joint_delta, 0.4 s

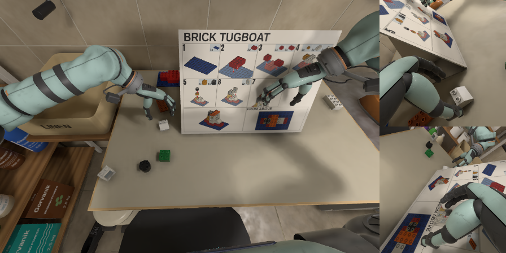R joints 31 79 -1 114 -97 102 107, 398 -299 1030, 0 0 -100, 17 99 0, 64, tips 12 0 105, 17 78 106, 3 77 106. L joints 72 51 -56 102 126 -76 5, 443 48 953, -25 -5 -97, -18 98 -1, 58, tips 12 -4 104, 18 -75 106, 4 -74 105. Torso joints 226. Base. Camera 145 -9 1336, 54 -7 -84, -11 -99 1

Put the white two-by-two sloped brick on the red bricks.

R500500500500500500500501t500500500i500500500m500500500 L485499496508479514501490t500494500i500504500m500505500 B500500500
